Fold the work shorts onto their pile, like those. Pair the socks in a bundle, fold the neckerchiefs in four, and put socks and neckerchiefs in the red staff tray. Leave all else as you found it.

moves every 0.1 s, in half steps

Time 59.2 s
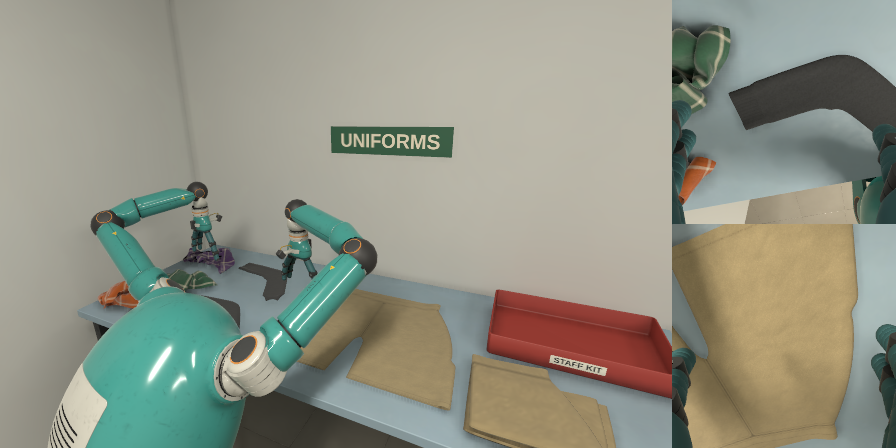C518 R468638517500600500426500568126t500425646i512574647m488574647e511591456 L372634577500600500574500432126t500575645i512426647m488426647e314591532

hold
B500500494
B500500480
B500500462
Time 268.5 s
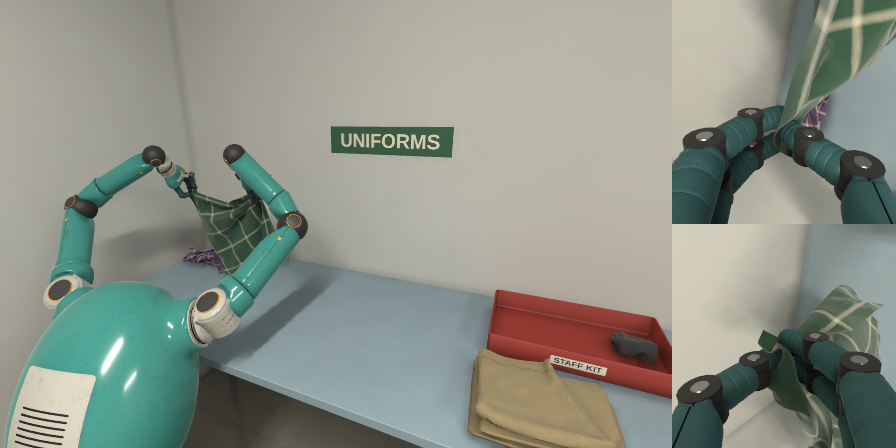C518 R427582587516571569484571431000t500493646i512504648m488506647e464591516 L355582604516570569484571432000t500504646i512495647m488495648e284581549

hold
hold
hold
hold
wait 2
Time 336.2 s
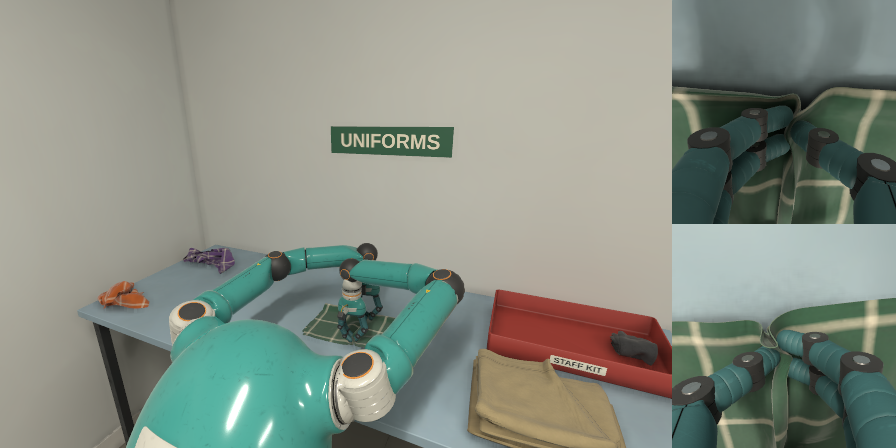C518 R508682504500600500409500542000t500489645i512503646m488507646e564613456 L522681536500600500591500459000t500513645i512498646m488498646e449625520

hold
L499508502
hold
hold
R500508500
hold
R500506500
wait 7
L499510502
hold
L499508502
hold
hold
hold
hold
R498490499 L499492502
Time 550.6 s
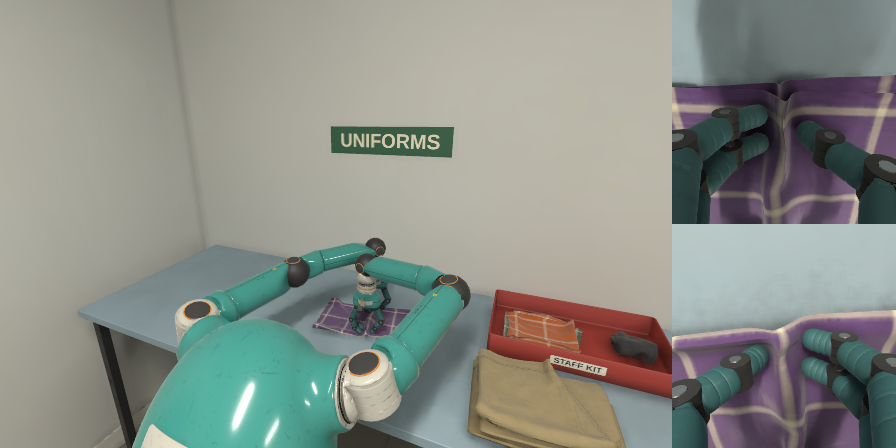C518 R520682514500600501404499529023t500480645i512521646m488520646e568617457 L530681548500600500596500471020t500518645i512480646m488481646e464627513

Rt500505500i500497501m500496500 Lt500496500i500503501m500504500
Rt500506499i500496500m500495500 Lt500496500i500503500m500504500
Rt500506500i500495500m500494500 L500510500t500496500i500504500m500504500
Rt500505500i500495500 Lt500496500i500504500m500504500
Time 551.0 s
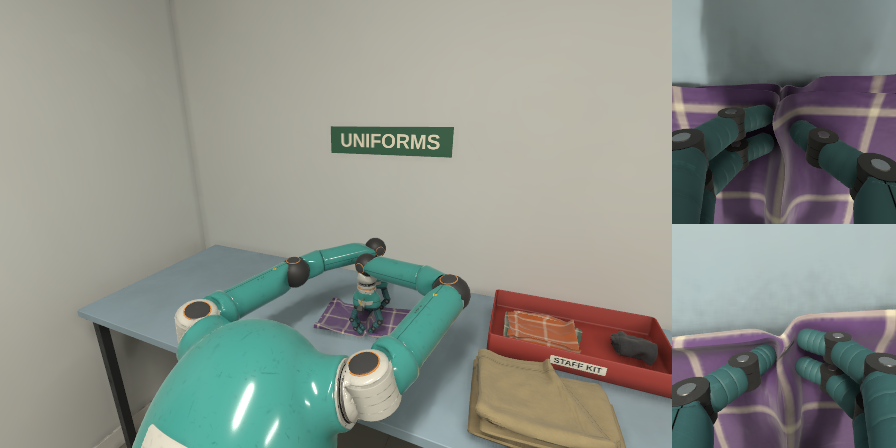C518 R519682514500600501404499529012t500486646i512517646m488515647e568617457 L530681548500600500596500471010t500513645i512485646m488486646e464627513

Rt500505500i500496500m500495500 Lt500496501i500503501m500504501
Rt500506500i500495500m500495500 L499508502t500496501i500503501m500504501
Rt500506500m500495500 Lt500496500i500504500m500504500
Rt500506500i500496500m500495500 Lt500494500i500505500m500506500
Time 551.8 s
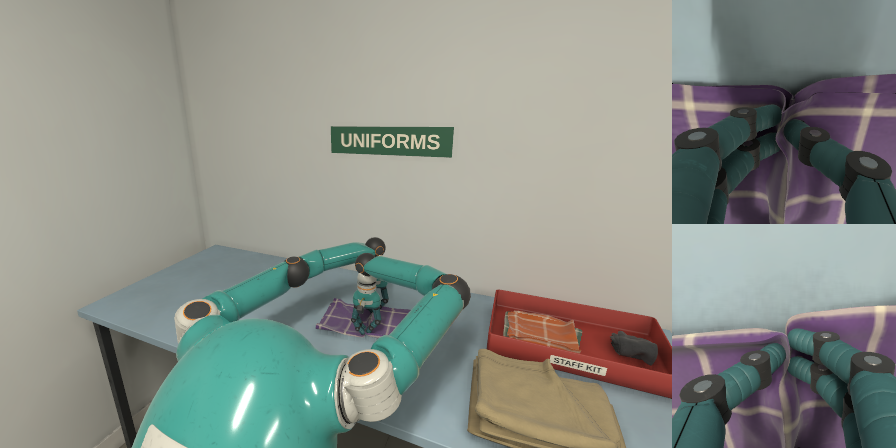C518 R519681514500600501404500529000t500493647i512511647m488510648e568617457 L530681548500600500596500471000t500509647i512490647m488492648e464627513

Ri500493499 L502510501i500507499m500503499
R503508499t500507497i500496498m500495498 Lt500497499i500502499m500503499
Rt500512495i500494497m500491497 L503508499t500491496i500505497m500507497
Rt500516492i500491495m500488495 Lt500486494i500509496m500511495
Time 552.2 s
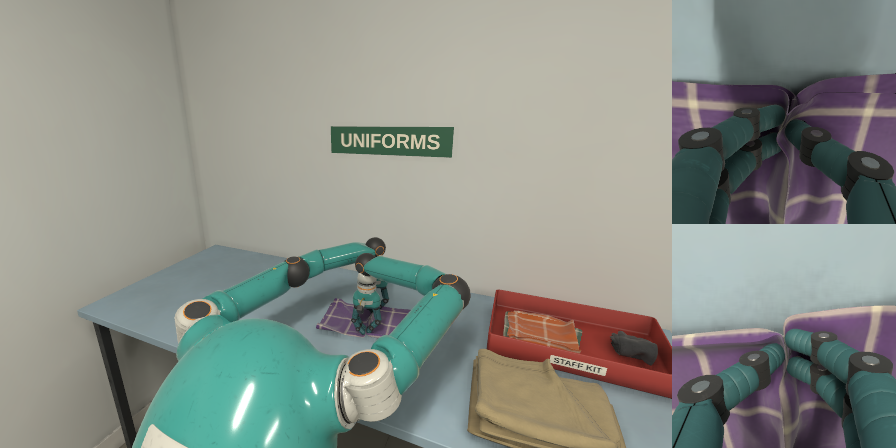C518 R520681514500600501404499529000t500492646i512509647m488509647e568617457 L530681548500600500596500471000t500509646i512493647m488494648e464627513

Rt500517492i500489495m500487495 Lt500484492i500512495m500513494
L502508501i500511495
Rm500488495
L500510500
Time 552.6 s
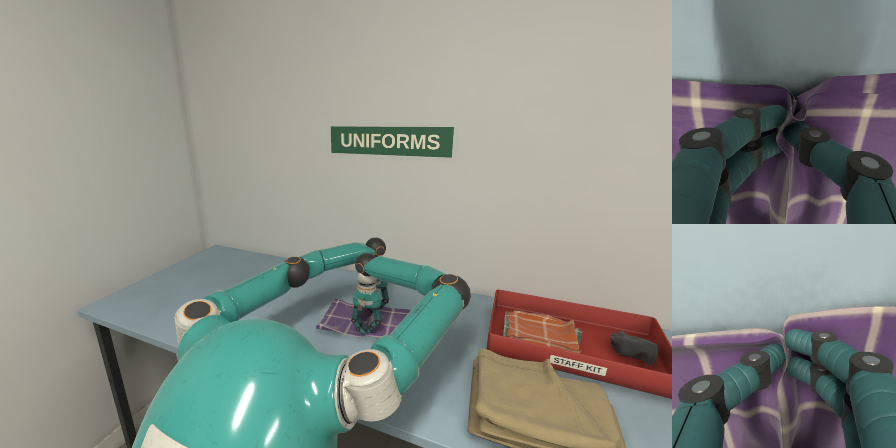C518 R520681514500600501404500529000t500493646i512509647m488509647e568617457 L530681548500600500596500471000t500508646i512494647m488494647e464627512

Lt500485493
hold
L501508503
hold
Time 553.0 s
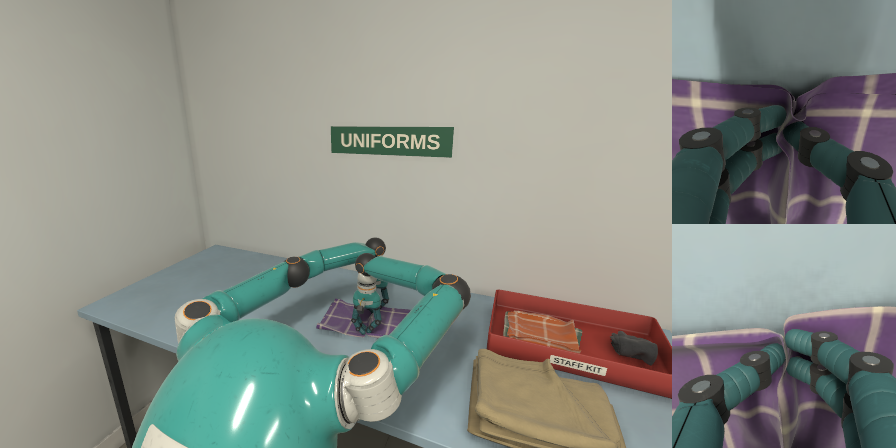C518 R520681514500600501404500529000t500493646i512509647m488509647e568617457 L530681548500600500596500471000t500508646i512494647m488494647e464627513

hold
L500510500
hold
hold
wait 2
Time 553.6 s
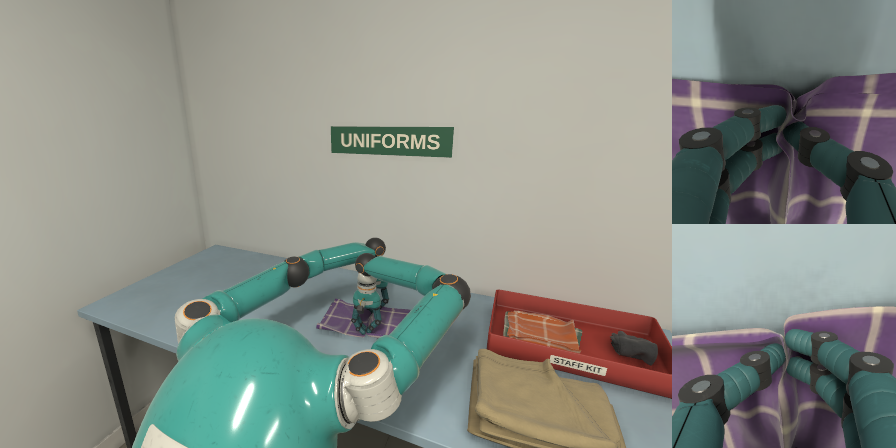C518 R520681514500600501404500529000t500493646i512509647m488509647e568617457 L530681548500600500596500471000t500508646i512494647m488494647e464627513

L501508503
hold
hold
R500508500
L500510500
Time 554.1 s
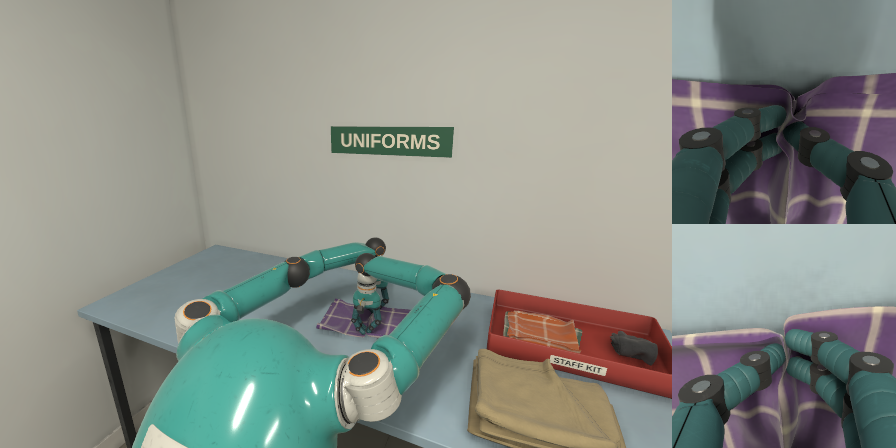C518 R519681514500600501404500529000t500493646i512509647m488509647e568617457 L530681548500600500596500471000t500508646i512494647m488494647e464627512

hold
hold
hold
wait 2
R501494496 L500494500500498500500
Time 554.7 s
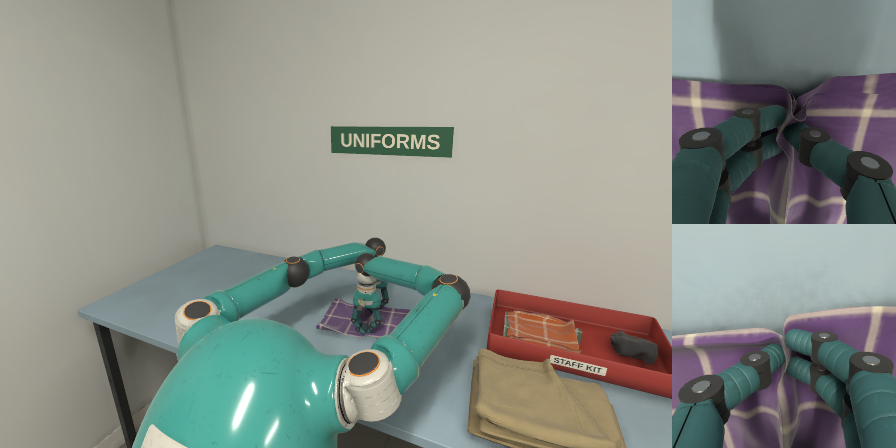C518 R519681514500600501404500529000t500493646i512509647m488508647e568617457 L530681548500600500596500471000t500508646i512494647m488494647e464627513

R500478496501498498500 L499480497
R498454493501496498500 L497458497503496499500
R497438490501494498500 L493440495505494498500
R497432490503494499500 L491432494503494497500
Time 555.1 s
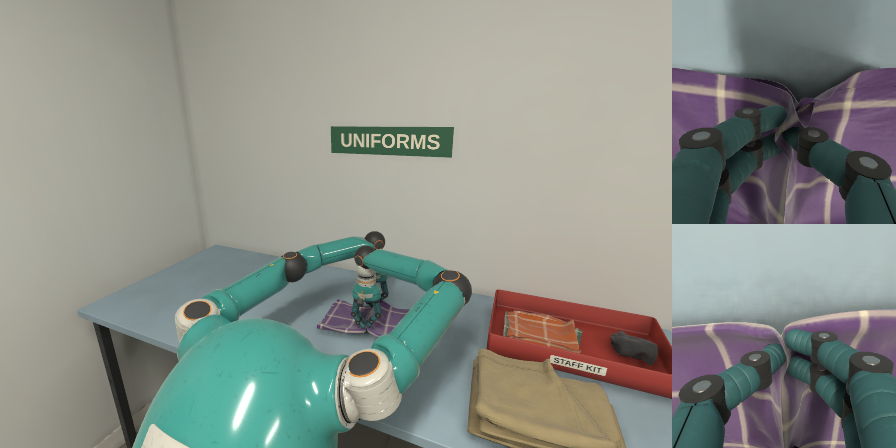C518 R519673513501600502404501526000t500493646i512509647m488509647e568613455 L529673547501600502596500474000t500507645i512494646m488495647e461622515

R498432493503494499500 L491434494503494499500
R502432494501494498500e493462491 L493434495503494499500
R502432494501492496500 L493434495503492497500
R503432497507488494500 L489434496507486494500
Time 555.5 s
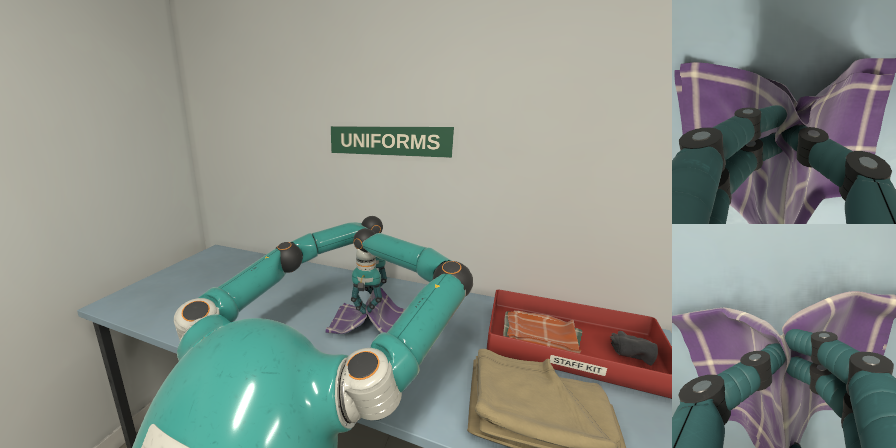C518 R520660512502600503403502523000t500493646i512509647m488509647e567605453 L528660546502600504597499478000t500507645i512494646m488495647e459614515

R505434498509482493500 L486434499509482493500
R507434498510478491500 L483434500512480492500
R509436499513478490500 L481436499513478490500
R511436500513478488500e500468478 L478436500513476490500
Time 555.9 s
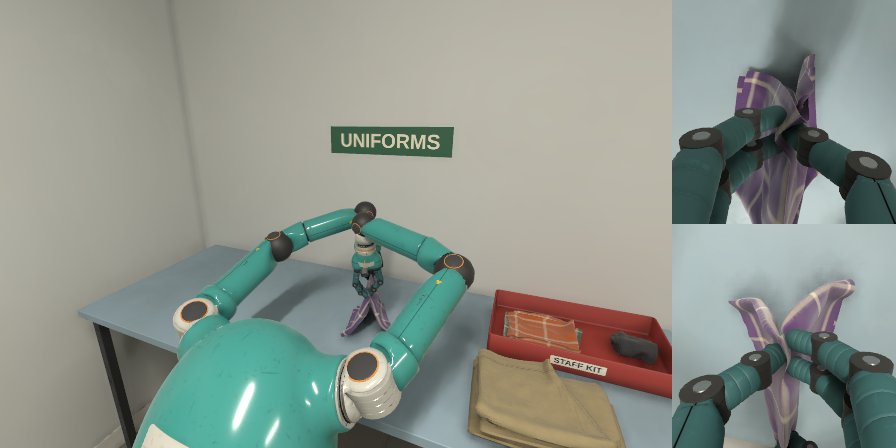C518 R521644511508599513400507507000t500493646i512509647m488508647e567599450 L524644546508599514600493493000t500507645i512494646m488495647e450606518

R511438500513476488500e498466478 L478440502513476490500
R512446503511474487500 L481446505511474487500
R515452506510472487500 L482452508510472485500
R515460510508472484500 L484458509508472484500
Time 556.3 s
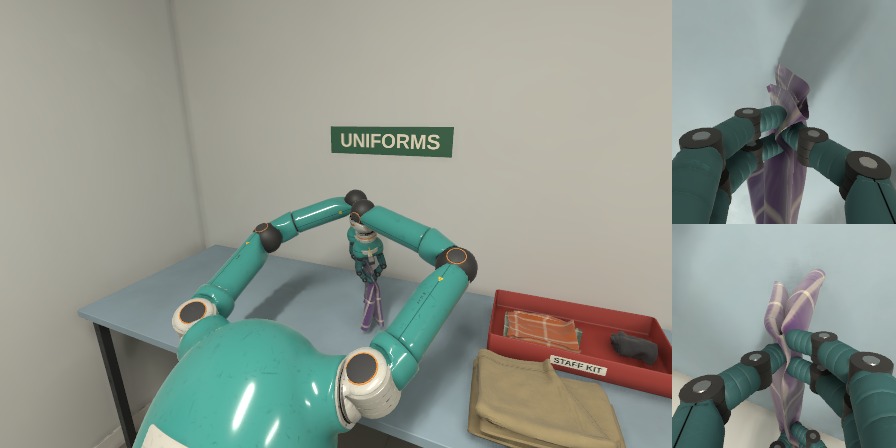C518 R524631512513596523402516489000t500493646i512509647m488509647e566594446 L520632547513596524598483512000t500507645i512494646m488495647e443600519

R518464514507472483500 L484464509507472483500
R521468519507472483500 L485468511507472483500
R523470524507472483500 L485470511506472485500
R524472527507470483500 L487472512506470485500
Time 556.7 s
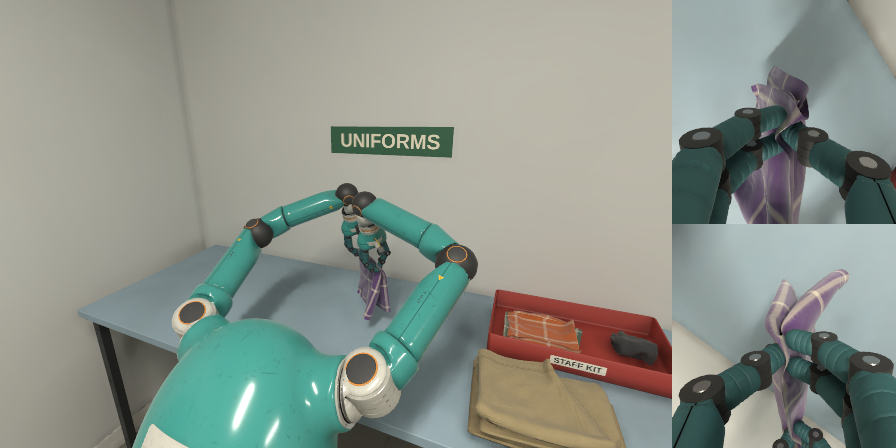C518 R529624517519593532409529469000t500493646i512509647m488509647e566592445 L517624549519593533591471531000t500507645i512494646m488495647e436597520

R523474528507470483500 L489474513507470483500
R522476530507472483500 L489476513508472484500
R521476534507472483500 L489478513507472483500
R520478536507472481500 L489478513505472483500
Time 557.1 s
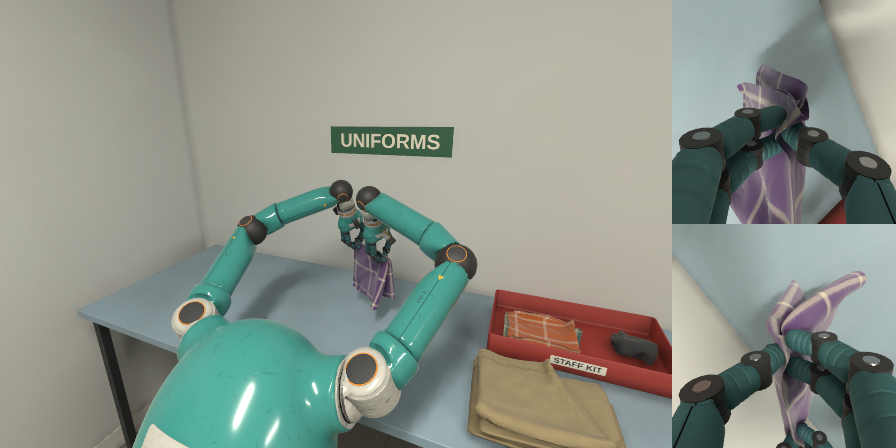C518 R534618524522588541423542452000t500493646i512509647m488509647e566592445 L514618552522588542577458547000t500507645i512494646m488495647e432594521

R520480536506474479500e494492500 L493480512505474481500
R521480540506476479500 L494480515506474479500
R522480543504476478500 L495480517504476478500
R522484547504474478500 L496482520504476478500
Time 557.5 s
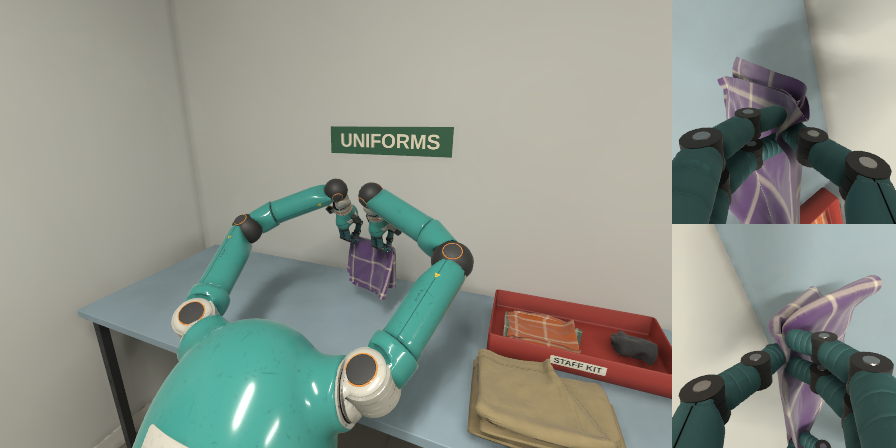C518 R538614533527583549440555441000t500493646i512509647m488509647e564591447 L513614555527582550559445559000t500507645i512494646m488495647e428594521

R521484549504474478500 L500484522504476478500
R520486547506478479500 L501486520504478480500
R518490541505482483500 L502488518505480483500
R513494533503486486500 L500492515503484486500
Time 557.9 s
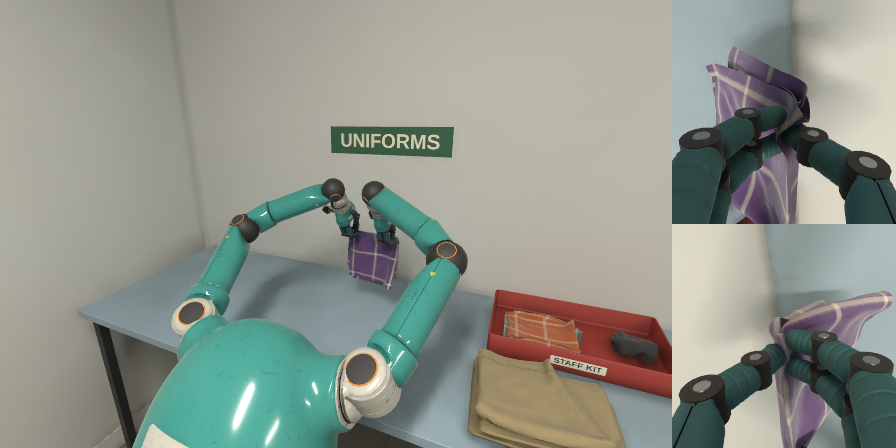C518 R542611543530577556460564434000t500493646i512509647m488509647e561592450 L513610560530576557540435565000t500507645i512494646m488495647e426594522

R508494523502490490500 L500496511502490490500
R504496512502494494500 L500498506
hold
hold
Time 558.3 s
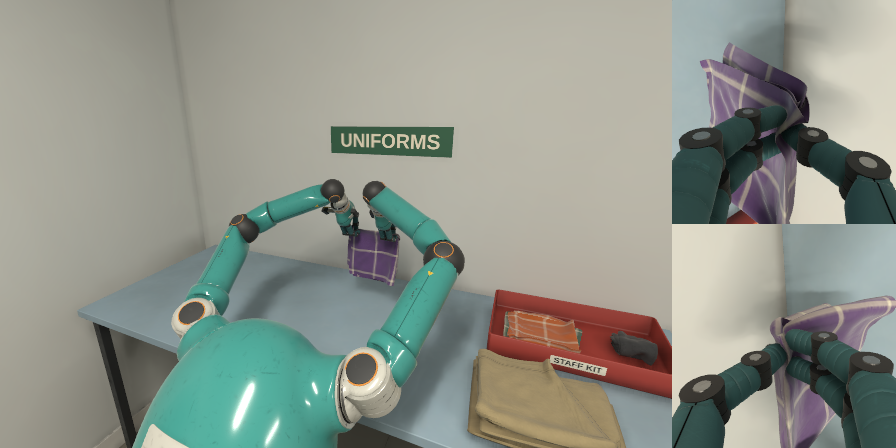C518 R543610546531575559467567433000t500493646i512509647m488509647e560592451 L513610562530574559534433566000t500507645i512494646m488495647e426594522

hold
hold
hold
hold
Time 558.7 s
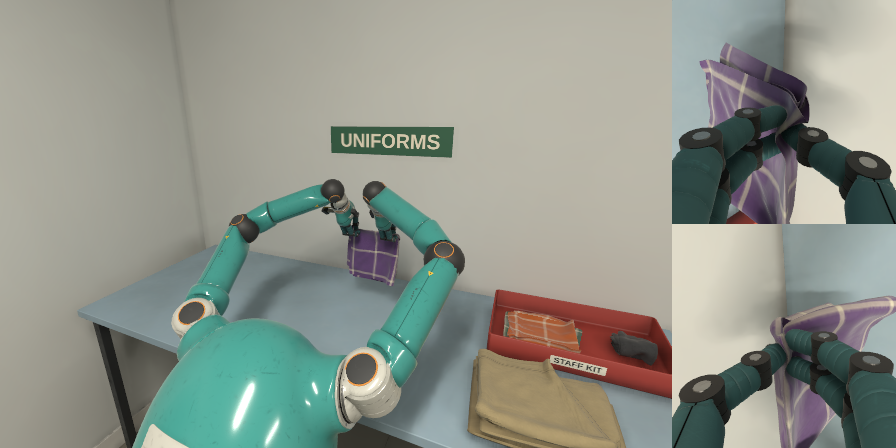C518 R543610546531575559467567433000t500493646i512509647m488509647e561592451 L513610562530574559534433566000t500507645i512494646m488495647e426594522

hold
hold
hold
hold
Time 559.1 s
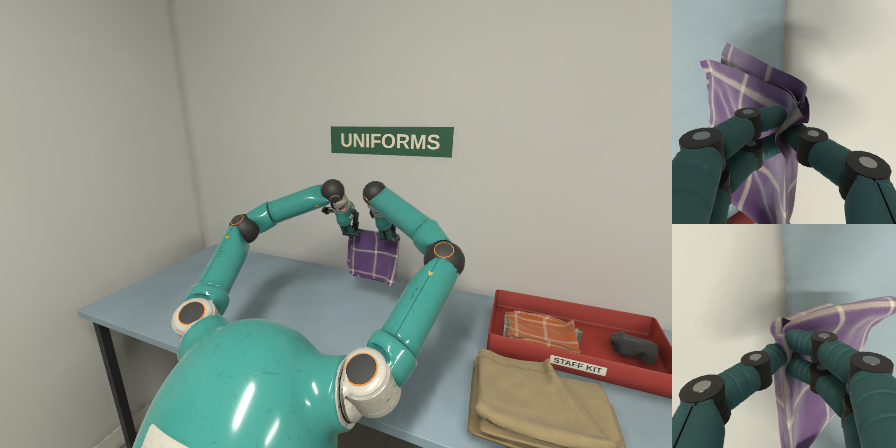C518 R543610546531575559467567433000t500493646i512509647m488509647e561592451 L513610562530574559534433566000t500507645i512494646m488495647e426594522

hold
hold
hold
B500498500
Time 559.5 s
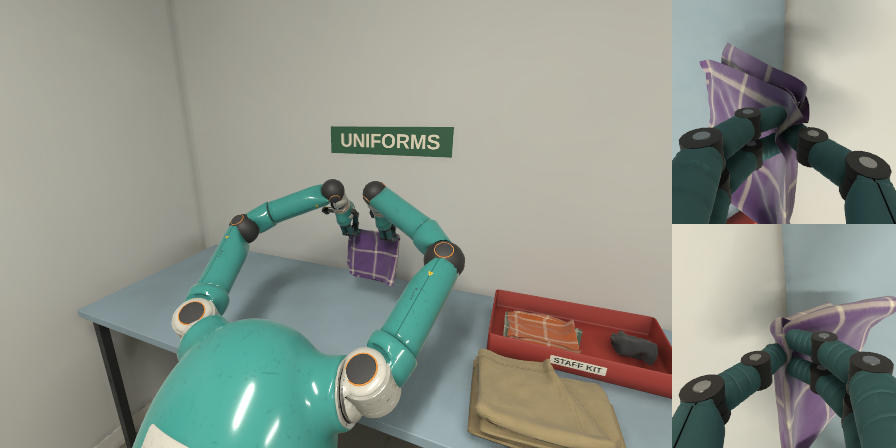C518 R543610546531575559466567433000t500493646i512509647m488509647e561592451 L513610562530574559534433566000t500507645i512494646m488495647e426594522

B500496500
R503500499 B500493500
B500491500
B500488500
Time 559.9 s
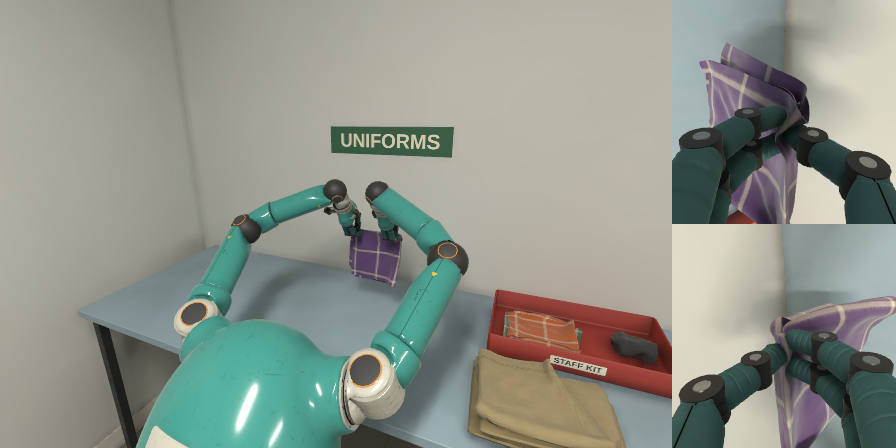C518 R545610545531575559467567433000t500493646i512509647m488509647e563592450 L515610561530574559534433566000t500507645i512494646m488495647e428594521

B501486500
B501483500
B500481500
B500479500
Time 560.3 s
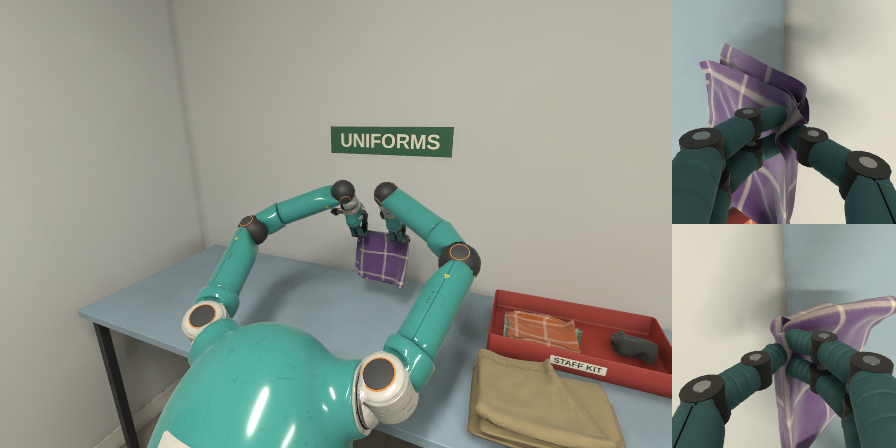C518 R551610543531575559467567433000t500493646i512509647m488509647e569592446 L521610558530575559534433566000t500507645i512494646m488495647e435594518

B501477500
B501475500
B501473499
B500471499
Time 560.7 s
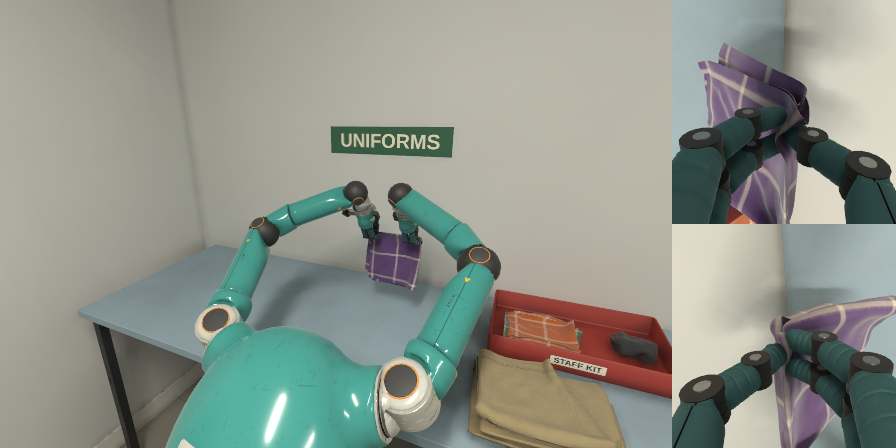C518 R562610537531575559466566433000t500493646i512509647m488509647e579592442 L532610553531575559534433566000t500507645i512494646m488495647e445594513

B500470500
B501468500
B501466500
B501465500
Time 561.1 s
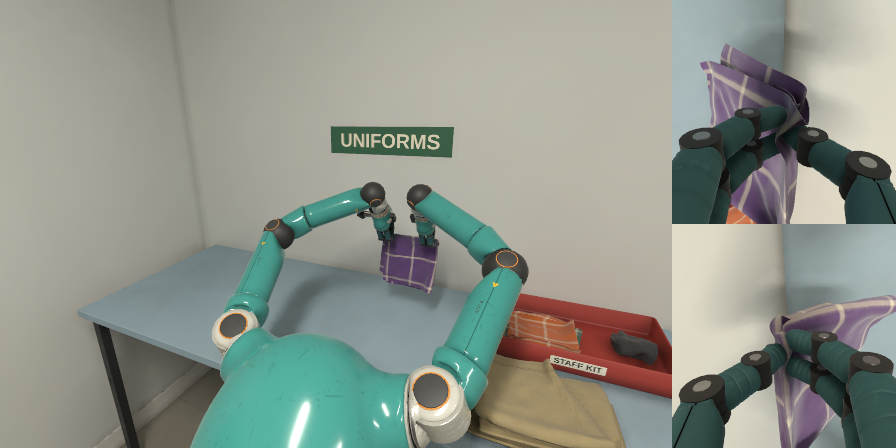C518 R575610531531575559466567433000t500493646i512509647m488509647e592592435 L544610546531575559534433566000t500507645i512494646m488495647e457594507

B501464500
B501463500
B501462500
B501461499
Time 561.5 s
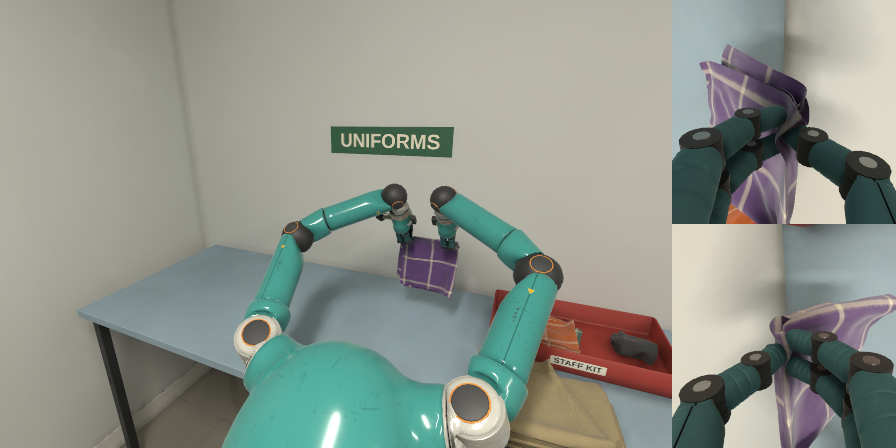C518 R589610524531575559466567433000t500493646i512509647m488509647e606592428 L559610539531574559534433566000t500507645i512494646m488495647e472594500

B501461499
B501461500
B501460500
B501459500
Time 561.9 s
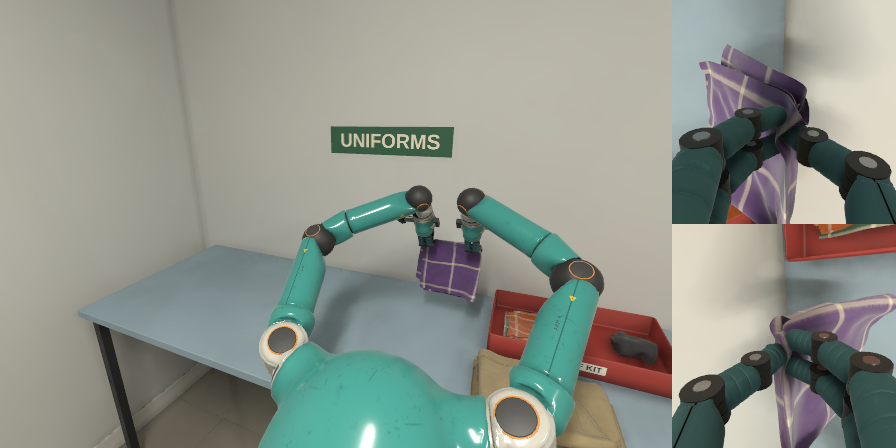C518 R605610516531575559466567433000t500493646i512509647m488509647e622592421 L574610532531574559534433566000t500507645i512494646m488495647e487594492

B501459500
B501460500
B500461500
B500461500
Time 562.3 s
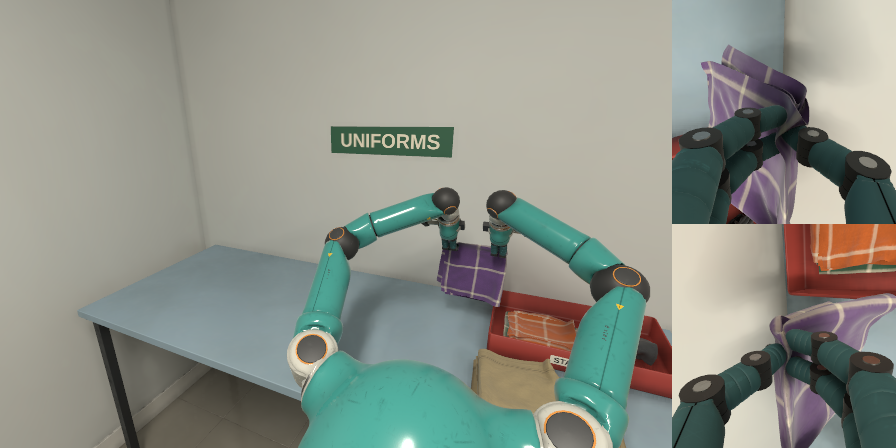C518 R621610508531575559466567433000t500493646i512509647m488509647e637592413 L590610524531575559534433566000t500507645i512494646m488495647e503594484

B501461499
B501462499
B501463500
B501465500
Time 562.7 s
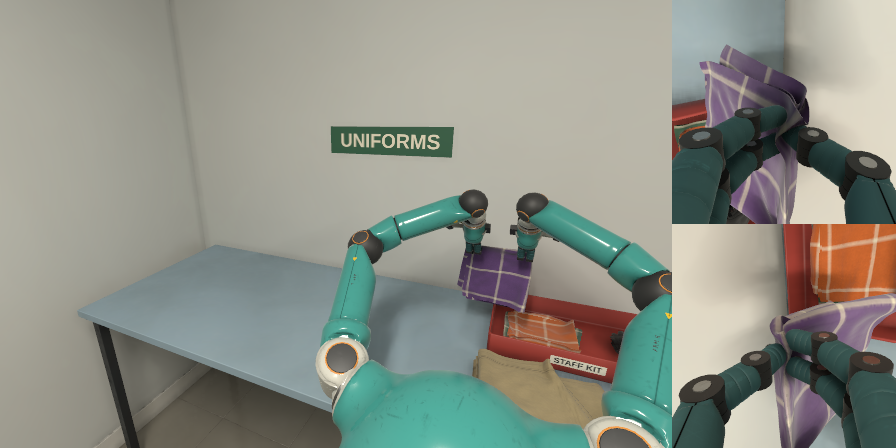C518 R636610501531575559466567433000t500493646i512509647m488509647e652592405 L605610516531575559534433566000t500507645i512494646m488495647e518594477

B501466500
B501467500
B501468500
B501470500
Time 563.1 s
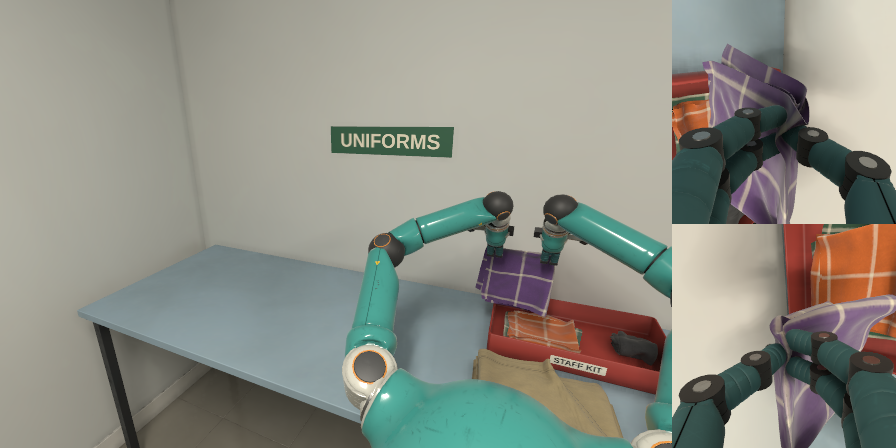C518 R649610494531575559466567433000t500493646i512509647m488509647e665592399 L618610510531575559534433566000t500507645i512494646m488495647e531594471

B500472500
B500474500
B500475499
B501477499
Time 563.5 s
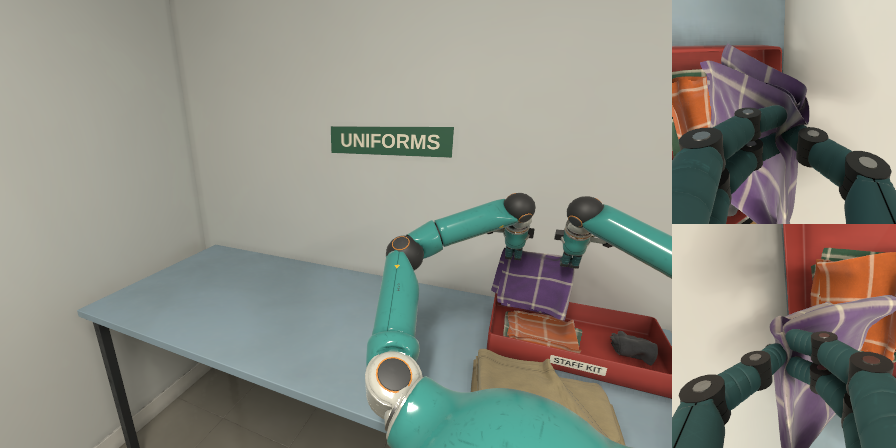C518 R658610489531575559466567433000t500493646i512509647m488509647e676592393 L627610505531574559534433566000t500507645i512494646m488495647e541594465

B501480500
B501482500
B500485500
B500487500
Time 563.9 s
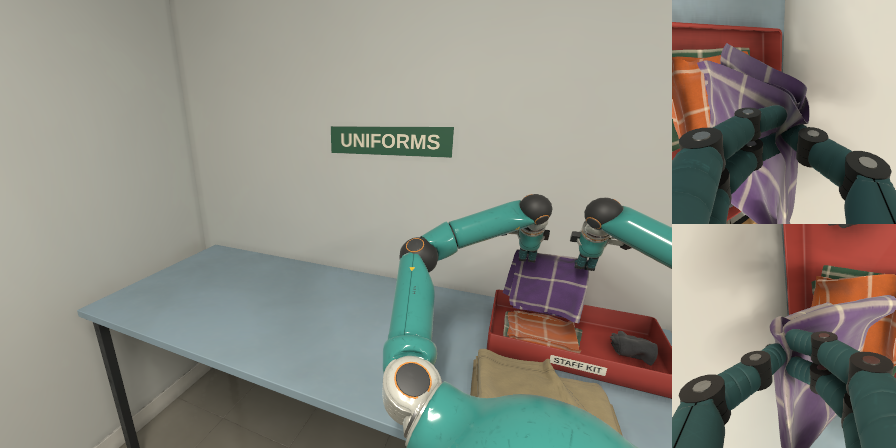C518 R667610485531575559466567433000t500493646i512509647m488509647e683592390 L636610501531575559534433566000t500507645i512494646m488495647e549594462

B500489500
B500491500
B500494500
B500497500
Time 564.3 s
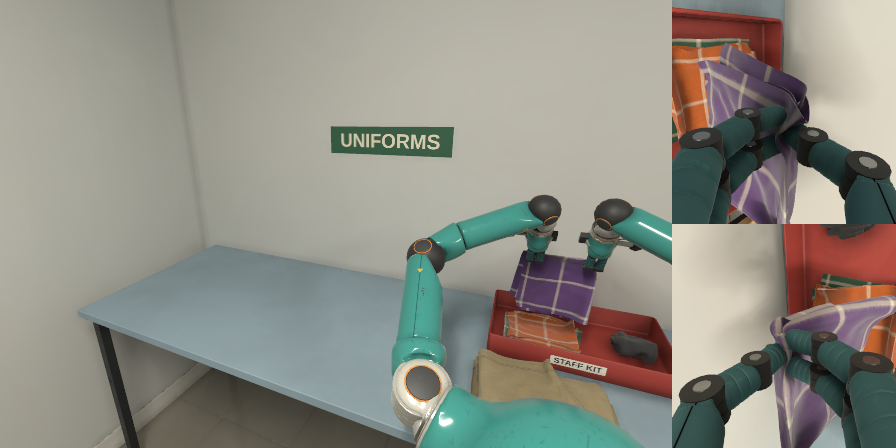C518 R670610483531575559466567434000t500493646i512509647m488509647e687592388 L640610499531575559534433566000t500507645i512494646m488495647e552594460

hold
hold
hold
hold
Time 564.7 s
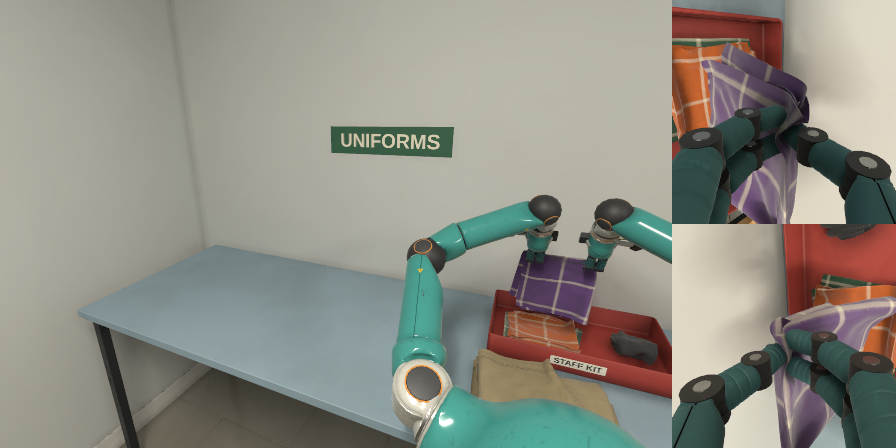C518 R670610483531575559466567433000t500493646i512509647m488509647e687592388 L640610499531575559534433566000t500507645i512494646m488495647e552594460

hold
hold
hold
L500500500
hold
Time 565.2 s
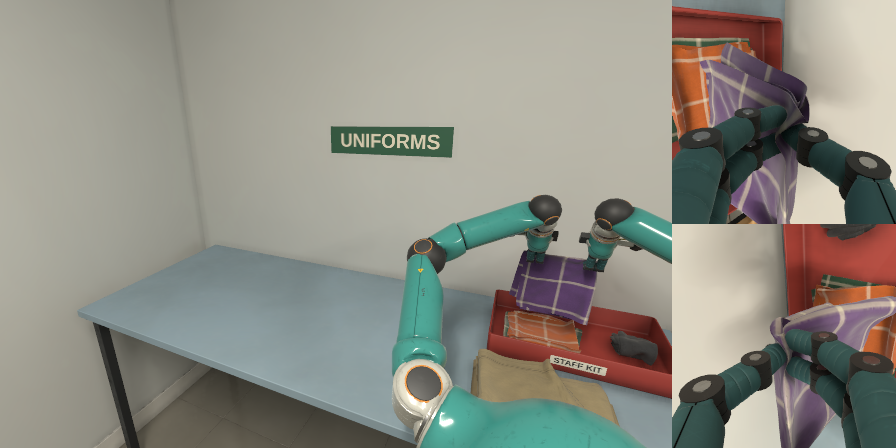C518 R670610483531575559466567433000t500493646i512509647m488509647e687592388 L640610499531575559534433566000t500507645i512494646m488495647e552594460

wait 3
R503504508503500499500 L503504508503500499500
R508508518505500498500 L508508518505500498500
R514514529506500496500 L514514529506500496500
R518518537509500495500 L518516537509500495500
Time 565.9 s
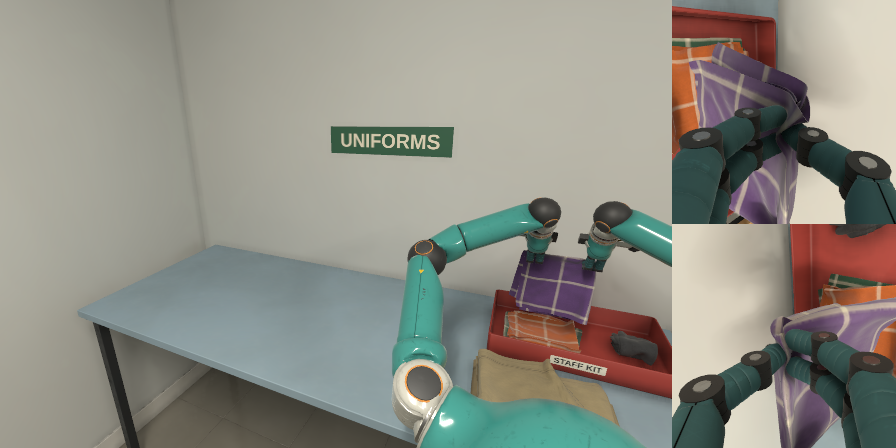C518 R672611487532572561467569435000t500493646i512509647m488509647e687594389 L642611503532572561533431564000t500507645i512494646m488495647e553595461

R519520540510500495500 L519520540510500495500
R519520540510500495500 L520520538509500495500
R520520538510500495500 L520520538509500495500
R520520538510500495500 L520520538510500495500
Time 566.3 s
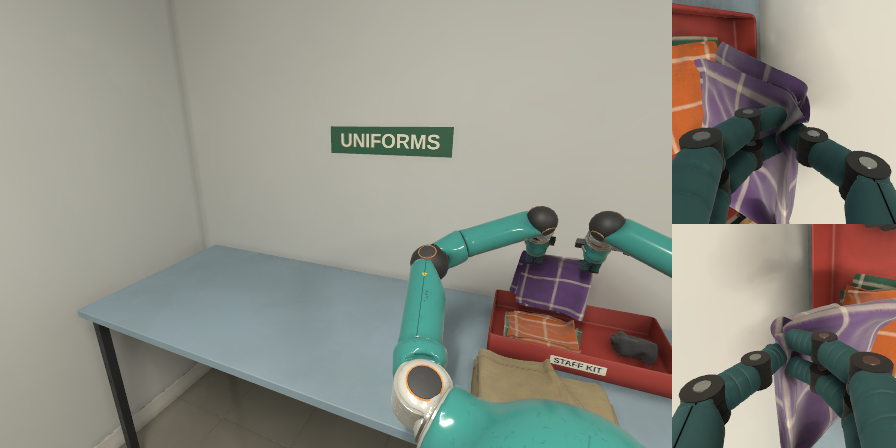C518 R676615496535567566470575441000t500493646i512509647m488509647e686598392 L646616511534567566531426559000t500507645i512494646m488495647e555599462

R520522538510498495500 L517522539510498495500
R519522540510498495500 L518522537509498493500
R520522538509500495500 L520522538509500493500
R520522538509500495500 L520522538509500495500
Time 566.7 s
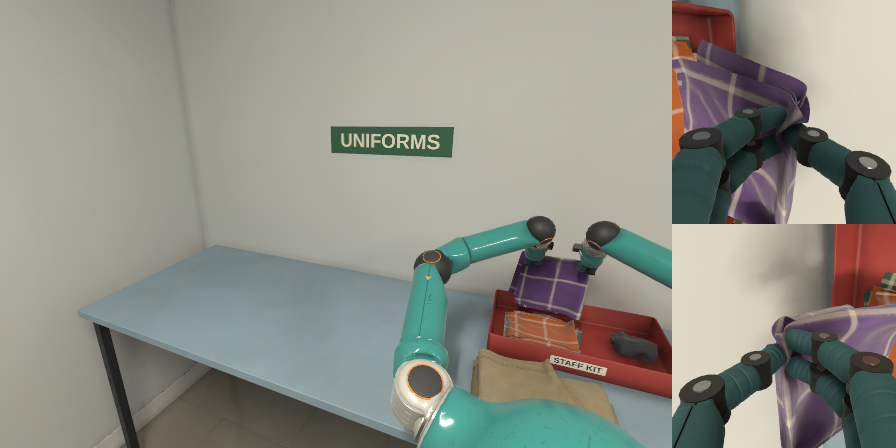C518 R680620504536561571473579446000t500493646i512509647m488509647e686602395 L650620520536561571527420554000t500507645i512494646m488495647e558604463

R520522538509500495500 L520520538508500497500
R521520539508500497500 L520520538508500497500
R521518539508500497500e486516518 L520520538508500497500
R520520538506500496500e483514517 L519520540506500496500
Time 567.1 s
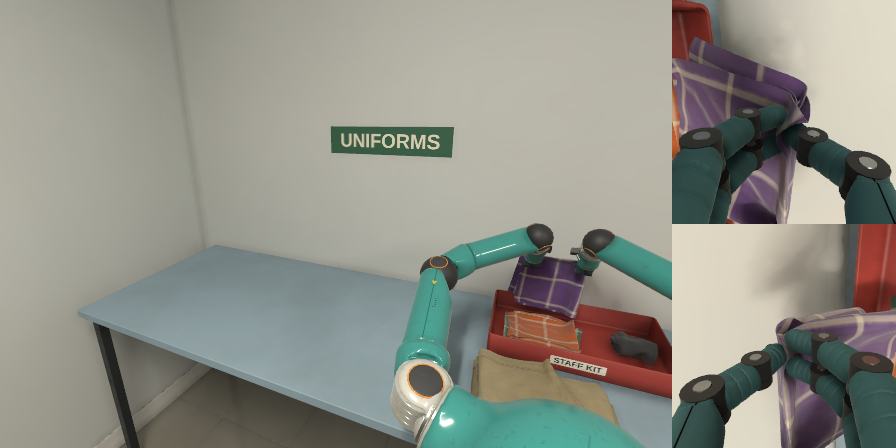C518 R684624513538555574475583450000t500494646i512509647m488509647e683607399 L654624528538556574525417549000t500507645i512494646m488495647e562608463

R518522535506500496500e482514519 L520522538506500496500
R517528533505500498500e487524516 L517526534508500497500
R510530517e498522510 L508530518503500499500
R501536498499500502500e511516500 L498536499497500501500
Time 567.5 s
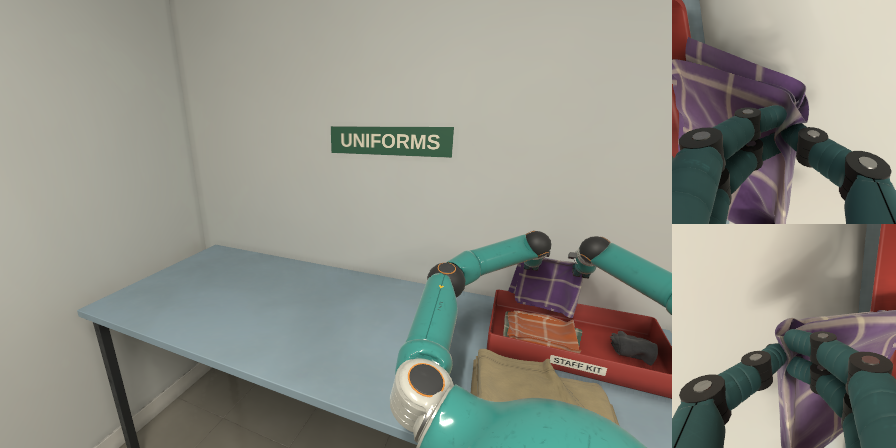C518 R688629519539552576476585453000t500494646i512508646m488509648e681611402 L657629535539552576524415546000t500507645i512494646m488495647e566612463

R492534482492500503500e514504491 L490534481492500503500
R486530471487500506500 L484530470489500506500
R483528467486500508500 L481528467486500508500
R483526467484500509500 L483526467484500509500
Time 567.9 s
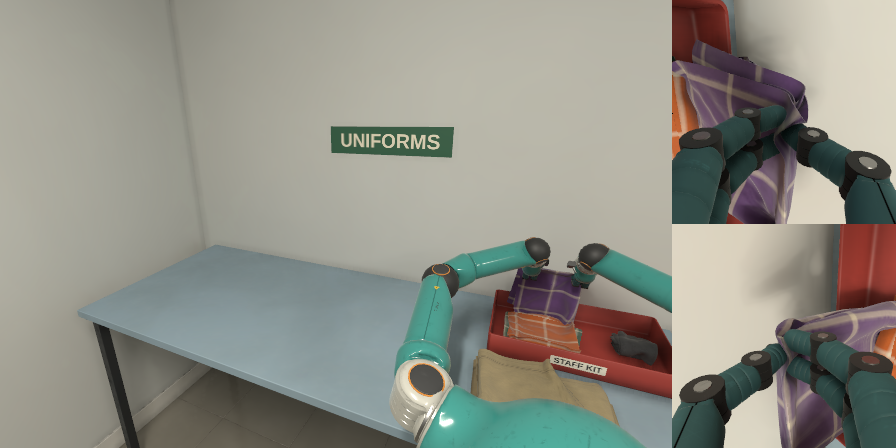C518 R685637514536559572473580447000t500494646i512508646m488509648e684611400 L655637529537559572527419553000t500507645i512494646m488495647e563613465

R486524471484500509500 L486524471484500509500
R487520473486500508500 L487520473486500508500
R489516479490500505500 L488514480490500505500
R492508486492500503500 L492508486492500503500
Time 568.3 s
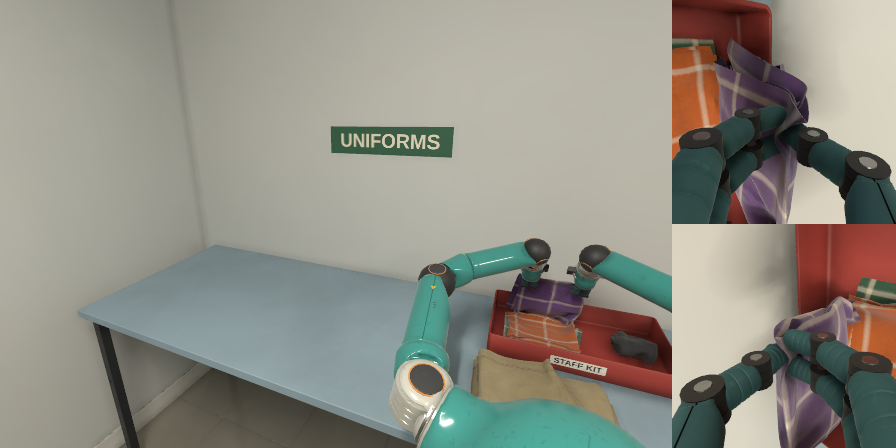C518 R682642508533567566470574440000t500494646i512508646m488509648e686611399 L652642524533567566531426560000t500507645i512494646m488495647e561613465

R497504492 L497504492
hold
hold
hold
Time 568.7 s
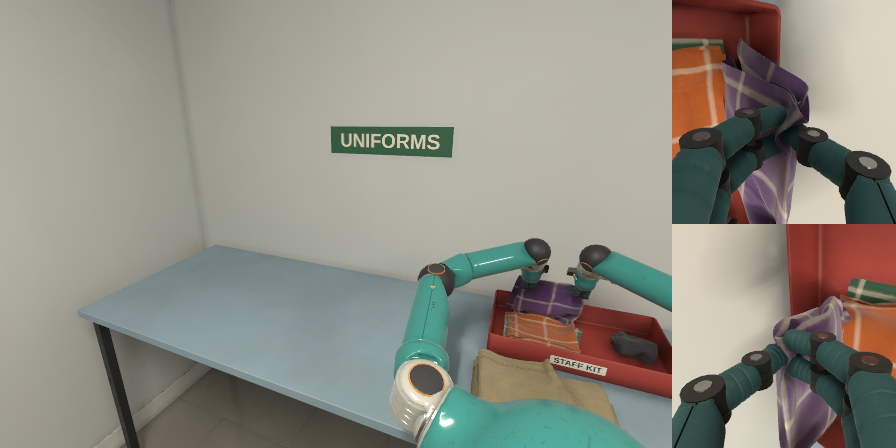C518 R682643507533569564469572438000t500494646i512508646m488509648e686611399 L651642522533569564532428562000t500507645i512494646m488495647e561613465

hold
hold
hold
hold
